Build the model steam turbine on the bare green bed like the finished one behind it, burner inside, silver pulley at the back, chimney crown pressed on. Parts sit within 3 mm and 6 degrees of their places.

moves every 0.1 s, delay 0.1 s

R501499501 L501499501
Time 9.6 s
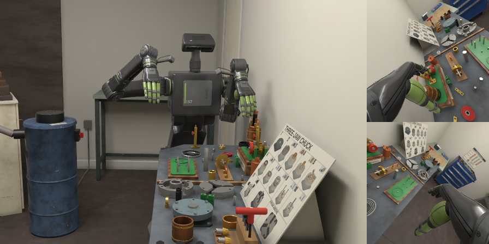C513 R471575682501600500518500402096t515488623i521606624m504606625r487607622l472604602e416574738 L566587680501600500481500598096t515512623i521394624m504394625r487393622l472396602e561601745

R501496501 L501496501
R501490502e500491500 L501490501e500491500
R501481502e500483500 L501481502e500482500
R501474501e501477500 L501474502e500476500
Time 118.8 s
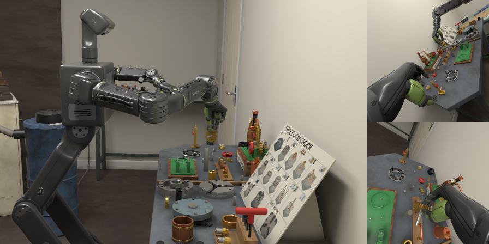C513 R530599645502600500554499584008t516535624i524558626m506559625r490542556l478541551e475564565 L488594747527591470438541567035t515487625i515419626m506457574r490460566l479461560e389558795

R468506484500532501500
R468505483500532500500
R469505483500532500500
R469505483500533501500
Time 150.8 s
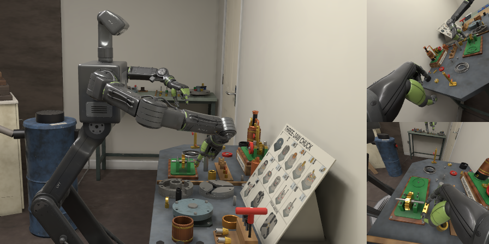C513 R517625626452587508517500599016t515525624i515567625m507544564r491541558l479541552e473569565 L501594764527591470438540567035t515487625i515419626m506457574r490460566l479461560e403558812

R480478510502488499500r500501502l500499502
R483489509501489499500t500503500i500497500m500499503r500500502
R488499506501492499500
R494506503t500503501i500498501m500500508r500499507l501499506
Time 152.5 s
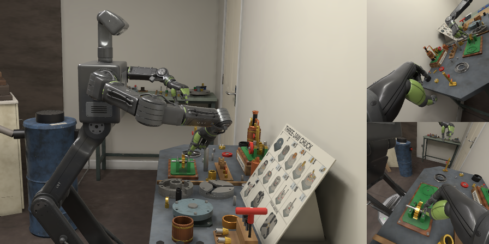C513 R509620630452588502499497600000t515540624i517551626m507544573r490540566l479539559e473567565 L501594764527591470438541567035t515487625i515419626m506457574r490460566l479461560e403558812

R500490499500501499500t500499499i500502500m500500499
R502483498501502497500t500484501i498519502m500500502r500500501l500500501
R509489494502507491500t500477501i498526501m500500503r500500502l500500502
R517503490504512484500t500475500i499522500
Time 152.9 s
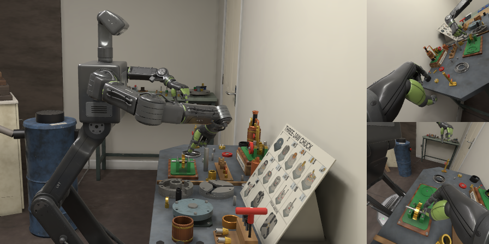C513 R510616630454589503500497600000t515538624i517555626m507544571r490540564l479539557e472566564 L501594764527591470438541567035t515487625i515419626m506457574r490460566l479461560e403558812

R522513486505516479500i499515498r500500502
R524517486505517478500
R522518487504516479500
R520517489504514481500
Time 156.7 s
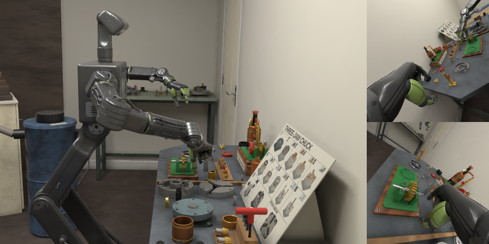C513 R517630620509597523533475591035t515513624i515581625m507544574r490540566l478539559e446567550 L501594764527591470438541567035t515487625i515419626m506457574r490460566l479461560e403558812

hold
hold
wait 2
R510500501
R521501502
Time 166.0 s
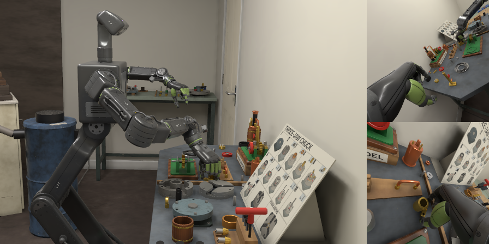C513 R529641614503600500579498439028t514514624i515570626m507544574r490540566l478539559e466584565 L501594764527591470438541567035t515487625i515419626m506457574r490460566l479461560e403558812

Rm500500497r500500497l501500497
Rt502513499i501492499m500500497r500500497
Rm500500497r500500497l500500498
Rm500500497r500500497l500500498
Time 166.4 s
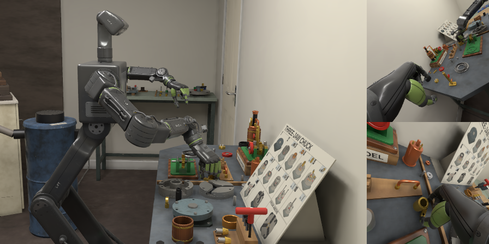C513 R529641614503600500579498439027t514514624i516569625m507544570r490540562l479540556e466584565 L501594764527591470438541567035t515487625i515419626m506457574r490460566l479461560e403558812

Rt502513498i500491498m500500497r500500497l500500498
hold
Rm500500497r500501497l500501498
hold
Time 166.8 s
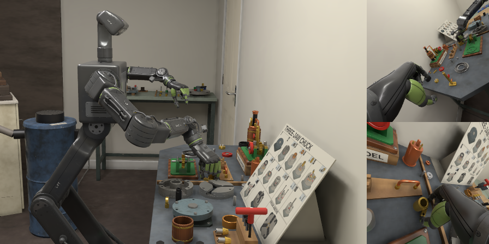C513 R529641614503600500579498439027t514515624i515569625m507544567r490540559l479540554e466584565 L501594764527591470438541567035t515487625i515419626m506457574r490460566l479461560e403558812

Rt502513499m500500497l500501498
hold
R499500498i502491498m500501498r499501499l500501499
R499497498
R499495498
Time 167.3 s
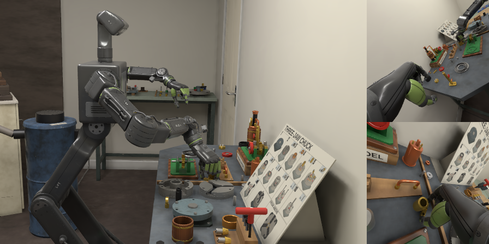C513 R529641614503600500579498439027t515516624i515570625m507545563r490541557l478541551e466584565 L501594764527591470438541567035t515487625i515419626m506457574r490460566l479461560e403558812

R499494498t500512499i501489498r500502499
R499496499
hold
hold
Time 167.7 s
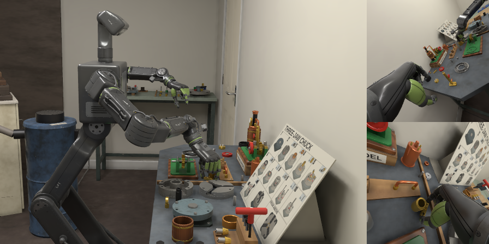C513 R529639614503600500579497439027t514516625i515570626m507545563r490543556l478542551e466583564 L501594764527591470438541567035t515487625i515419626m506457574r490460566l479461560e403558812

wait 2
R498489498
R496478497500499500500
R495473499500493500500e496483491
R493475502500485501500
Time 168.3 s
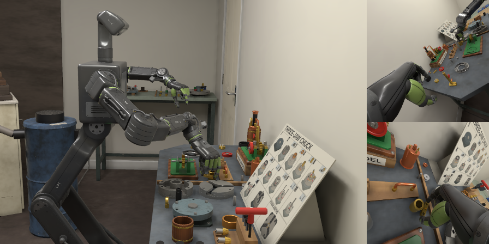C513 R528635613504600499579497439027t514516625i515570626m507545563r490543556l478542551e465582563 L501594764527591470438541567035t515487625i515419626m506457574r490460566l479461560e403558812

R491481505500477501500
R490488507500471500500
R490491508501469500500
R490492508501469500500
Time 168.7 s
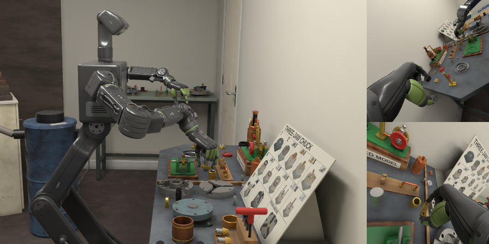C513 R525627615503600500594497467027t514516625i515570626m507545563r490543556l478542551e460575557 L501594764527591470438541567035t515487625i515419626m506457574r490460566l479461560e403558812

R490492508501469499500t500512498
R490492508501469499500
R490492508501469500500
R491492508500469500500
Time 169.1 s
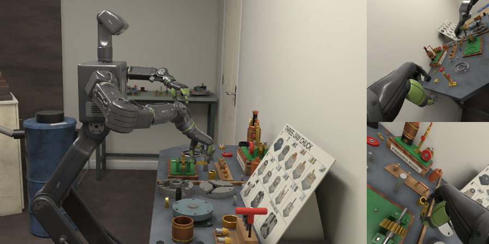C513 R521624619503600501599496513026t514516625i515570626m507545563r490543556l478542551e451569552 L501594764527591470438541567035t515487625i515419626m506457574r490460566l479461560e403558812

R491492508500469500500
R490492508500468500500
R490492508501468500500
R491492508501468500500
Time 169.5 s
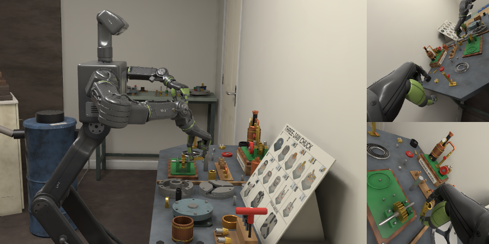C513 R517621623502600502583497556026t513516624i515570626m507545563r490543556l478542551e446565550 L501594764527591470438541567035t515487625i515419626m506457574r490460566l479461560e403558812

R491492508500468500500
R490492509500468500500e510499503
R490492509500468500500e513499504
R490492509500469501500
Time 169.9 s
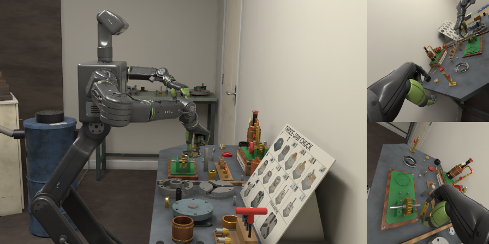C513 R513617626501600503549497587026t513516624i515570626m507545563r490543556l478542551e448565550 L501594764527591470438541567035t515487625i515419626m506457574r490460566l479461560e403558812

R491492508500471501500
R492494507501473500500
R493502505501479500500
R495510503500487500500
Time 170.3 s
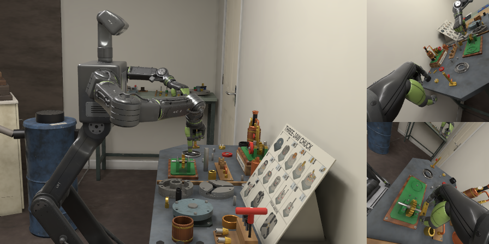C513 R509615630500600503508497600026t513516624i515570626m507545563r490543556l478542551e455566553 L501594764527591470438541567035t515487625i515419626m506457574r490460566l479461560e403558812

R497512501500494500500
R498510500500498500500
R499506499
hold
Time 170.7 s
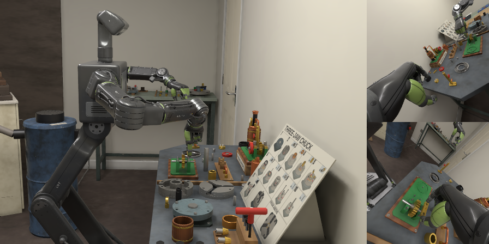C513 R508619631499600503496497600026t513516624i515570626m507545563r490543556l478542551e457568555 L501594764527591470438541567035t515487625i515419626m506457574r490460566l479461560e403558812

hold
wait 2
R500500500500500501500
R500502500501501502500
R500504499501502502500
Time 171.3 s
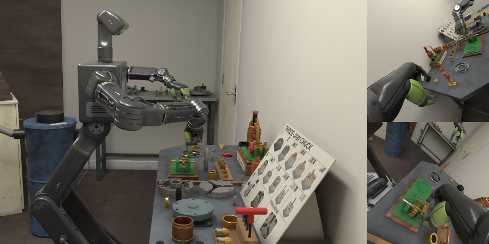C513 R508620631498600503496497600026t513516624i515570626m507545563r490543556l478542551e458569555 L501594764527591470438541567035t515487625i515419626m506457574r490460566l479461560e403558812

R500505499501501502500
R499504499
R499504500
hold
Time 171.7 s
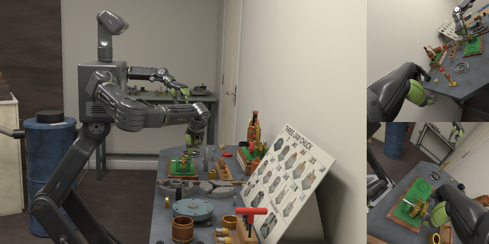C513 R508622631496600505497495600026t513516624i515570626m507545563r490543556l478542551e458570555 L501594764527591470438541567035t515487625i515419626m506457574r490460566l479461560e403558812

hold
hold
hold
hold
R499502499501501500500
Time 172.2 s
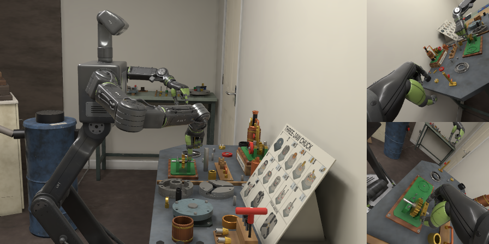C513 R508623631496600504497495600026t513516624i515570626m507545563r490543556l478542551e458570555 L501594764527591470438541567035t515487625i515419626m506457574r490460566l479461560e403558812

R499505499502501500500
hold
R499501499
Rt500511498i502488497
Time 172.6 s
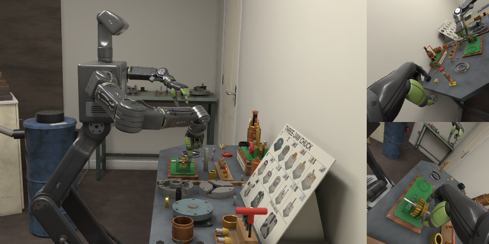C513 R508624631496600506498494600026t513516624i515570626m507545563r490543556l478542551e457570555 L501594764527591470438541567035t515487625i515419626m506457574r490460566l479461560e403558812

hold
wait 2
Rt500509499i501491498
Rt500503500i500497500
Rt500499500i500501500
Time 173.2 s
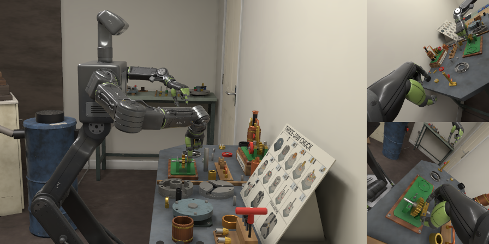C513 R508625631496600506498494600027t513516624i515570625m507545563r490543556l478542551e457570555 L501594764527591470438541567035t515487625i515419626m506457574r490460566l479461560e403558812

R499498500t500497500i500503500
R499492500t500495500i500505500
R499486500t501493500i500510500m500499505r500498504l500499501
R499484499t502498500i500508500m500499506r500499504l501498505
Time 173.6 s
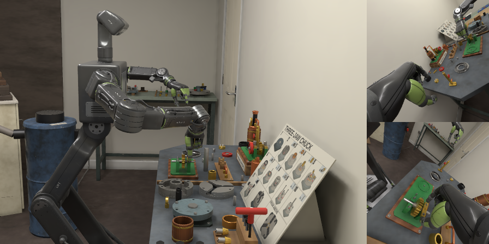C513 R508623631496600506498494600031t513513624i515573626m507545563r490543556l478542551e457570555 L501594764527591470438541567035t515487625i515419626m506457574r490460566l479461560e403558812

R500486499t502501500m500500506r500498507l500499504
R500489500i500501500m499500506r500500504l500499503
R499492500t501502500m499500505r500500503l500500502
Rm500499504r500500502
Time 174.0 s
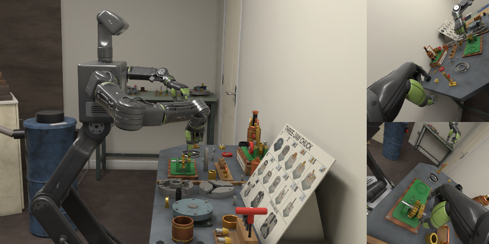C513 R508618630496600506498494600036t514511624i515581626m507544570r490541562l478540555e457569555 L501594764527591470438541567035t515487625i515419626m506457574r490460566l479461560e403558812

Rr500500502l500500502
Rm500500501r500500502
Rm500500501r500500502l500500502
Rr500499501
Rr500499501l501500501
hold
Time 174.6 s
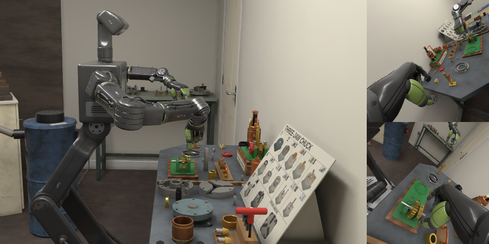C513 R508617631496600506498494600035t515512624i515581626m506543574r490540566l479540559e457568555 L501594764527591470438541567035t515487625i515419626m506457574r490460566l479461560e403558812

Rl501499501
R499497500t500498500i500502500
R500487501e502494500
R504478505500501499500e505492501
R515481518499504498500e519494509
R526490532498506497500e532500518
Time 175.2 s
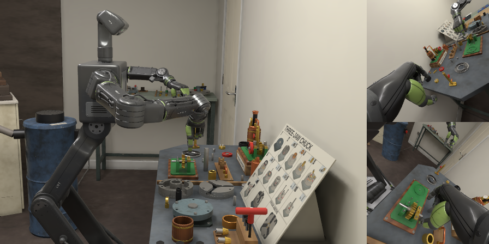C513 R509612631496600506499494600037t515511624i515583626m506543574r490540566l479539560e458566555 L501594764527591470438541567035t515487625i515419626m506457574r490460566l479461560e403558812

R533497540498507496500
R535501542498507495500
R535502542498508495500
R535502542498508495500
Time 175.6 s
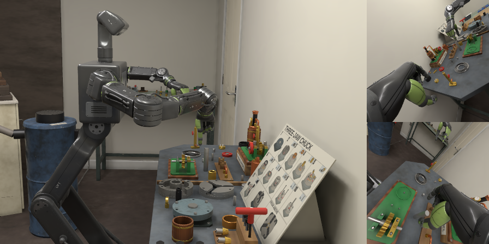C513 R522610647502600504508496600038t515511624i515583626m506543574r490540566l479539560e473567565 L501594764527591470438540567035t515487625i515419626m506457574r490460566l479461560e403558812

R535502541498508494500
R535502541498508494500e531497538
R535502541498508494500e529497541
R535502542498508494500e526498543
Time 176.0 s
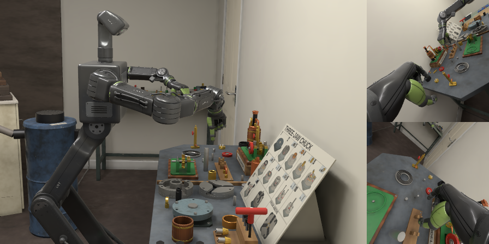C513 R537611666508600500519498598038t515511624i515583626m506543574r490540566l479539560e487567580 L501594764527591470438540567035t515487625i515419626m506457574r490460566l479461560e403558812

R535503541498508494500e524497546
R536502541498508494500e521497549
R536502541498508494500e517497551
R535503541498508494500e514497555
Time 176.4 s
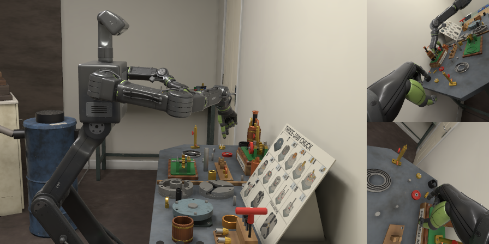C513 R552613685515599495530500595038t515511624i515583626m506543574r490540566l479539560e497566600 L501594764527591470438541567035t515487625i515419626m506457574r490460566l479461560e402558812

R535506541498508494500e511499561
R534510539498507495500e504502563
R527521531499506496500
R518531521499504496500
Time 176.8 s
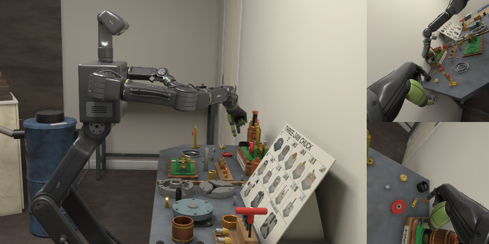C513 R567616703521597491541500591038t515511624i515583626m506543574r490540566l479539560e501565626 L501594764527591470438541567035t515487625i515419626m506457574r490460566l479461560e402558812

R509534509
R503530501
R500522497
R499514498
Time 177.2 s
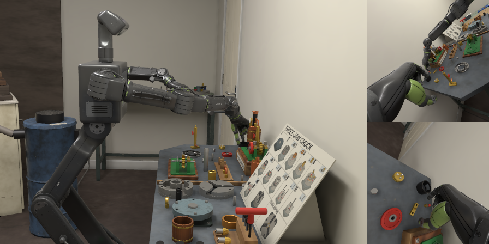C513 R572629709523597489544500590038t515511624i515583626m506543574r490540566l479539560e499572639 L501594764527591470438541567035t515487625i515419626m506457574r490460566l479461560e402558812

R498507498
hold
R499499499
hold
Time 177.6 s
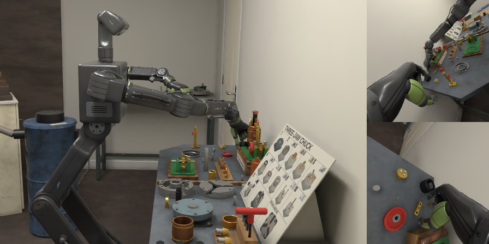C513 R572633709523597489544500590038t515511624i515583626m506543574r490540566l479539560e498574640 L501594764527591470438541567035t515487625i515419626m506457574r490460566l479461560e402558812

hold
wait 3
R498498498
hold
hold
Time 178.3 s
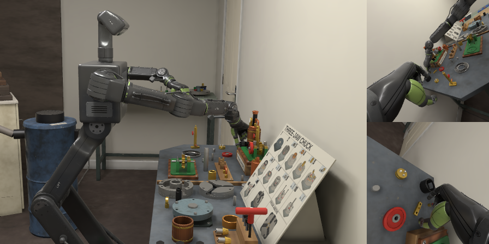C513 R572633709523597489544500590038t515511624i515583626m506543574r490540566l479539560e498574640 L501594764527591470438541567035t515487625i515419626m506457574r490460566l479461560e402558812

hold
R498506499501501500500
R498513499
R497516499
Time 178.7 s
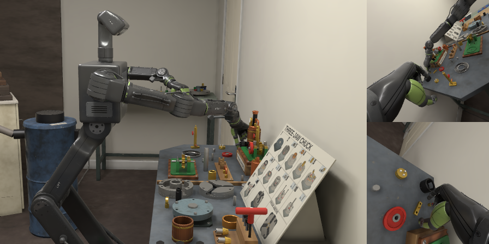C513 R572634709523597489544499590038t515511624i515583626m506543574r490540566l479539560e498575640 L501594764527591470438541567035t515487625i515419626m506457574r490460566l479461560e402558812

R498513499
R498510499
R499506499
hold
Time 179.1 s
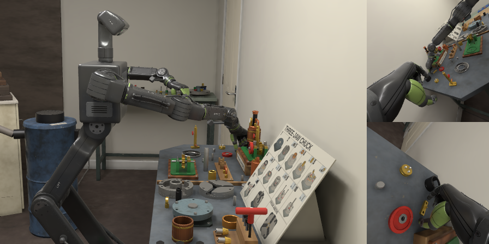C513 R572640709523597489545499589038t515511624i515583626m506543574r490540566l479539560e497578642 L501594764527591470438541567035t515487625i515419626m506457574r490460566l479461560e402558812

hold
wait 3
R498501499i500501499
R498502499
hold
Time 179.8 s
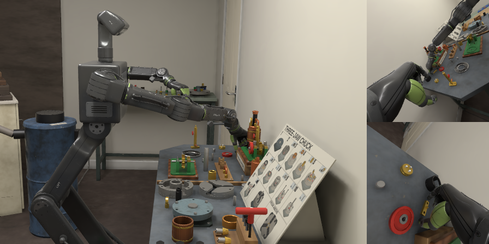C513 R572641709523597490545499589038t515510624i515583625m506543574r490540566l479539560e496579642 L501594764527591470438541567035t515487625i515419626m506457574r490460566l479461560e402558812

Ri500501500
Ri500500501
hold
hold
R500501498t501505500i500495500
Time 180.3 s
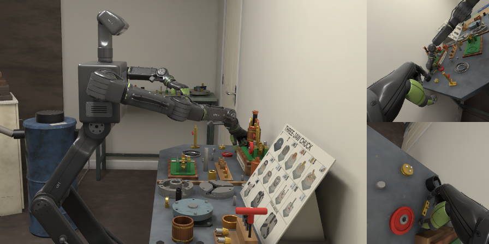C513 R572641709523597490545499589038t514510624i515583625m506543574r490540566l479539560e496579643 L501594764527591470438541567035t515487625i515419626m506457574r490460566l479461560e403558812

hold
hold
R499501498t500505500i500495500
Ri500495500
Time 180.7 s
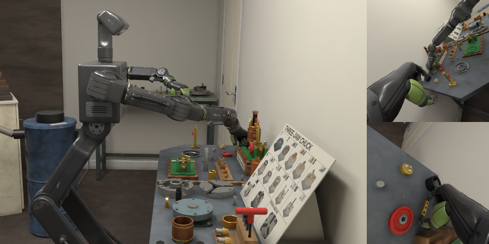C513 R572641709523597490545499589035t515512624i515580625m506543574r490540566l479539560e496579643 L501594764527591470438541567035t515487625i515419626m506457574r490460566l479461560e403558812

Ri500495500
Rt501504500i501495500
Rt501504500i501494500
Rt501505500
Ri501494500
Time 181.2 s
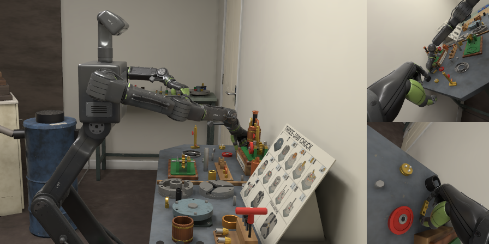C513 R572641709523597490545499589029t514516624i515576626m506543574r490540566l479539560e496579643 L501594764527591470438541567035t515487625i515419626m506457574r490460566l479461560e403558812

Rt500504500i500494500
Rt500504500i500494500
R498501498t501503500i501495499
Rt501508499i501491498m500500497r500500497l500500498
Ri501490498l501500497
Rt501509499i501490498m500500497r500500497
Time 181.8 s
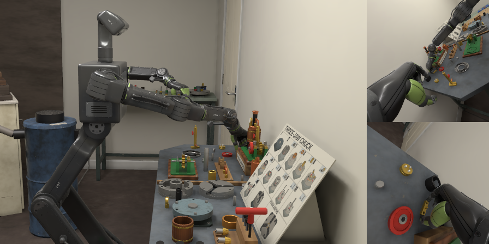C513 R572641709523597490545499589026t514518624i515573626m506543574r490540566l479539559e496579643 L501594764527591470438541567035t515487625i515419626m506457574r490460566l479461560e403558812

Rm500500497r500500497l501501497
Rm500500497r500500497
R498499498
R498490498m500500497r500500497l500500498
